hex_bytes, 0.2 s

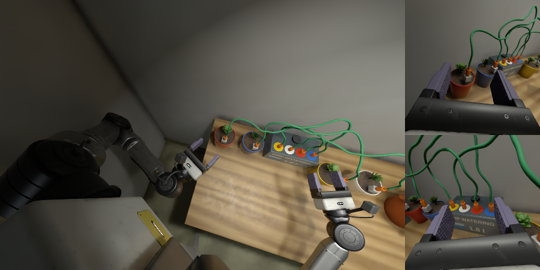R 421 547 59, -6 0 100, 100 0 6, 70. L 19 525 146, 72 1 69, 69 0 -72, 70. Head 45 69. Camera 730, 0 93 36, 100 0 0

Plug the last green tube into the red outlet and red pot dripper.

done
